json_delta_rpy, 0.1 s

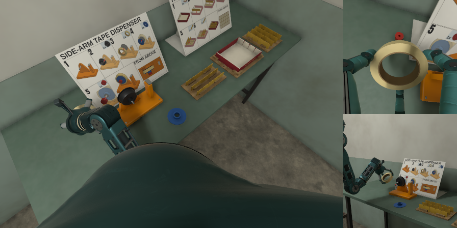R 458 266 113, 58 28 -77, 26 -95 -15, 100, tips 0 -60 153, 50 29 152, -50 29 152. Base. Camera 94 -12 706, 47 -9 -88, -18 -98 0

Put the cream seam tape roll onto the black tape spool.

{"arm": {"position": {"x": -3.9, "y": -23.4, "z": 2.1}, "rotation": {"roll": 0.9, "pitch": -3.6, "yaw": 1.1}, "grip": 0.58}}
